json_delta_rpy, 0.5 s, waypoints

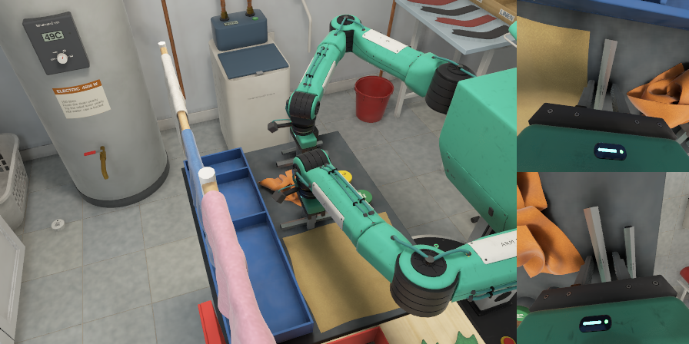R 459 -359 12, -2 0 -100, -2 -100 1, 37. L 532 -128 12, 0 -1 -100, -5 -100 1, 32. Base. Camera 831 517 923, -17 -68 -71, -95 29 -5

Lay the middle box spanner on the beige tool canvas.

{"right": {"position": {"x": 0.1, "y": 0.1, "z": 0.8}, "rotation": {"roll": 0.1, "pitch": -0.7, "yaw": 0.2}, "grip": 0.29}, "left": {"position": {"x": -0.5, "y": 0.4, "z": 0.7}, "grip": 0.25}, "base": {"forward": 0.2, "left": -0.2, "turn_left": 0.0}}
